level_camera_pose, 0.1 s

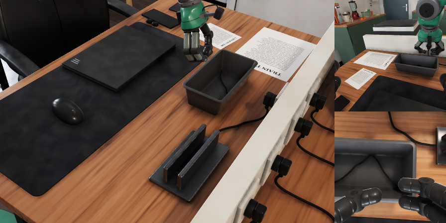R 126 540 857, 31 93 -21, -47 -5 -88, 19, tips 0 -18 131, 12 17 132, -12 17 132. L -174 387 1084, 97 22 -13, -16 16 -97, 126, tips 0 75 145, 12 -74 147, -12 -74 147. Camera 683, 3 65 76, 100 -5 0
R531635464531593479453495412019t500500500i500500500m500500500 L457597521597522487484516403126t500500500i500500500m500500500

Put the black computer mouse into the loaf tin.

R531635464531593479453495412088t500459517i500542516m500542516
